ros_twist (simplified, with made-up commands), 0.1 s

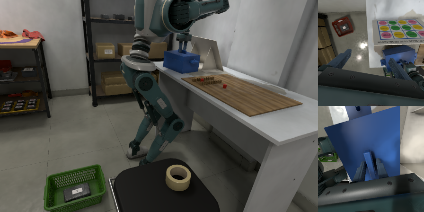R 305 121 884, -1 1 -100, 98 21 -1, 30. L 482 351 1108, 1 0 -100, -26 -97 0, 110. Base. Camera -477 -1136 1119, 40 81 -43, 91 -41 7

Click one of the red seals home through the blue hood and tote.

right_twist: {linear: {x: -0.001, y: -0.007, z: 0.089}, angular: {x: 0.00, y: 0.00, z: 0.00}}
right_gripper: {position: 0.030}
left_twist: {linear: {x: 0.000, y: 0.000, z: 0.000}, angular: {x: 0.00, y: 0.00, z: 0.00}}
left_gripper: {position: 0.110}
cmd_vel: {linear: {x: 0.000, y: 0.000}, angular: {z: 0.00}}
